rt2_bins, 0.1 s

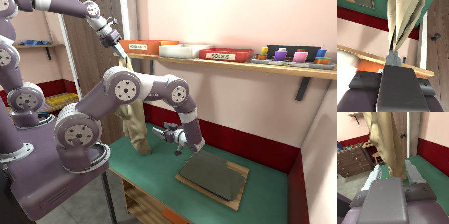R 452 -171 284, 20 97 -11, 98 -20 0, 70. L 466 71 623, 54 -15 -83, 4 99 -15, 2. Base. Camera -112 -598 717, 75 50 -43, 56 -83 1

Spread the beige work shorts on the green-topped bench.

0 126 130 130 126 131 124 66 128 128 128 128 128 128 247 128 128 128
